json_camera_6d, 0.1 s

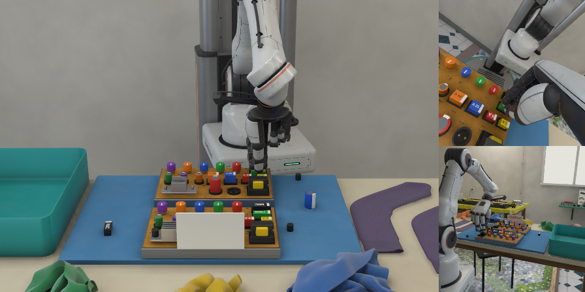R 94 42 1551, 2 93 37, 2 -37 93, 0, tips 21 58 176, 34 74 178, 9 76 177, -14 57 90, -30 56 81. Base. Camera 684, -1 -93 -37
{"arm": {"position": [0.094, 0.042, 1.551], "rotation": [-1.000, 0.005, 0.028, 0.024, -0.369, 0.929], "gripper": 0.000, "thumb": [0.021, 0.058, 0.176], "index": [0.034, 0.074, 0.178], "middle": [0.009, 0.076, 0.177], "ring": [-0.014, 0.057, 0.090], "little": [-0.030, 0.056, 0.081]}, "base": [0.000, 0.000, 0.000]}

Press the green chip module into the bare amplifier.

{"arm": {"position": [0.094, 0.052, 1.554], "rotation": [-1.000, 0.006, 0.024, 0.020, -0.371, 0.928], "gripper": 0.000, "thumb": [0.022, 0.066, 0.173], "index": [0.033, 0.069, 0.176], "middle": [0.008, 0.071, 0.176], "ring": [-0.014, 0.057, 0.087], "little": [-0.029, 0.057, 0.078]}, "base": [0.000, 0.000, 0.000]}
